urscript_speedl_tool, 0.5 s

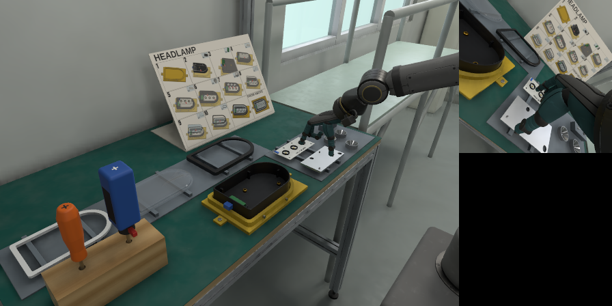R 233 437 775, -2 100 -2, -73 0 68, 53, tips 12 -5 104, 13 84 106, 6 36 62. Base. Camera 507, 0 51 86, 100 -1 0

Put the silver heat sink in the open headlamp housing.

speedl(in_tool([-0.042, -0.006, 0.032, 0.00, -0.03, 0.01]), a=5)
rq_move(90)
set_thumb([0.000, 0.000, 0.000])
set_index([0.000, 0.000, 0.000])
set_middle([0.000, 0.000, 0.000])
set_base([0.000, 0.000, 0.000])
